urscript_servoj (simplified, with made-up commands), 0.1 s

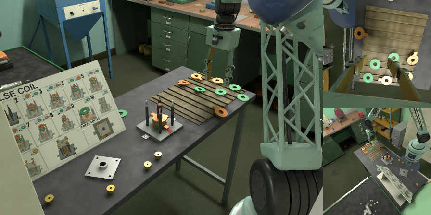R joints 56 29 105 1 47 -135, 437 -592 98, 0 2 -100, 98 -20 0, 85. Torso joints 15. Base. Camera 57 509 693, 44 -71 -55, -85 -53 0
servoj([0.9748, 0.5092, 1.8368, 0.0168, 0.8123, -2.3547])
rq_move(131)
set_torso([0.015])
set_base([0.000, 0.000, 0.0000])

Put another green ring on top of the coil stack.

servoj([1.0009, 0.5538, 1.8267, -0.0018, 0.7604, -2.3680])
